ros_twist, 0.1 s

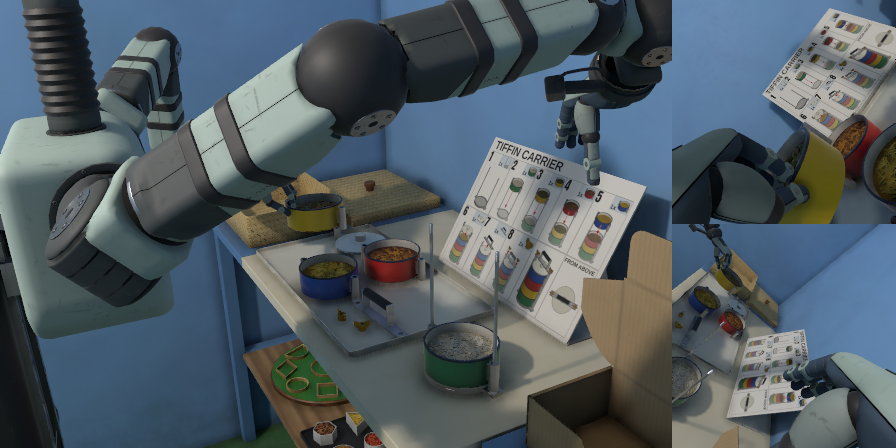R 598 -244 421, 6 15 -99, 31 94 16, 81, tips 13 -10 103, 18 89 104, 3 90 105, -11 90 102. L 429 460 159, 48 -7 -88, -87 14 -48, 0, tips 16 -35 103, 17 -46 105, 1 -42 104, -10 -42 101. Base. Camera 82 -872 654, 30 88 -36, 94 -34 -6

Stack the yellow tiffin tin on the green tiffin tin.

right_twist: {linear: {x: 0.000, y: 0.000, z: 0.000}, angular: {x: 0.00, y: 0.00, z: 0.00}}
right_gripper: {position: 0.081}
right_thumb: {thumb_x: 0.000, thumb_y: 0.000, thumb_z: 0.000}
right_index: {index_x: 0.000, index_y: 0.000, index_z: 0.000}
right_middle: {middle_x: 0.000, middle_y: 0.000, middle_z: 0.000}
right_ring: {ring_x: 0.000, ring_y: 0.000, ring_z: 0.000}
left_twist: {linear: {x: 0.074, y: -0.200, z: 0.113}, angular: {x: -0.03, y: 0.00, z: -0.10}}
left_gripper: {position: 0.000}
left_thumb: {thumb_x: 0.000, thumb_y: 0.000, thumb_z: 0.000}
left_index: {index_x: 0.000, index_y: 0.000, index_z: 0.000}
left_middle: {middle_x: 0.000, middle_y: 0.000, middle_z: 0.000}
left_ring: {ring_x: 0.000, ring_y: 0.000, ring_z: 0.000}
cmd_vel: {linear: {x: 0.000, y: 0.000}, angular: {z: 0.00}}
